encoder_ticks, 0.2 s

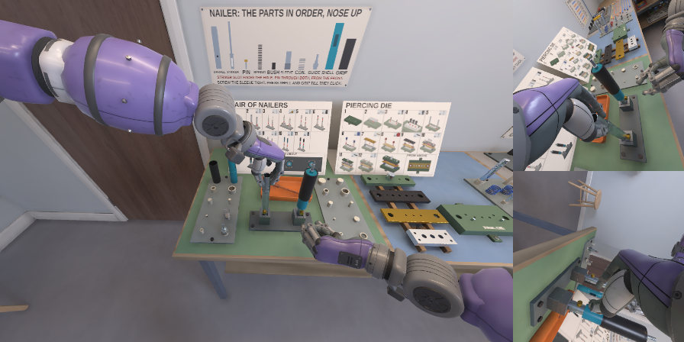R joints 85 70 -99 127 -108 -8 87, 434 -89 886, 86 37 -34, -40 92 0, 12, tips 15 28 124, 15 66 125, 6 43 74, -10 40 66. L joints 145 38 -123 114 90 -34 21, 491 43 978, 0 3 -100, -58 81 2, 11, tips 16 -34 124, 23 -59 125, 6 -59 125, -11 -43 56. Torso joints 408. Base. Head 10 42. Camera 176 14 1295, 73 13 -67, 17 -99 0
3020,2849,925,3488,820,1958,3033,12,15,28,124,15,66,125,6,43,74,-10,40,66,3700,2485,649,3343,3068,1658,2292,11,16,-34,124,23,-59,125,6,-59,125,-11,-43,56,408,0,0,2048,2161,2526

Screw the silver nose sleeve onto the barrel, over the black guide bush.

3022,2849,924,3488,818,1958,3036,12,15,28,124,15,66,125,7,43,74,-10,40,66,3562,2518,813,3252,3265,1547,1874,0,14,-45,121,23,-55,124,6,-53,122,-11,-43,55,408,0,0,2048,2160,2526
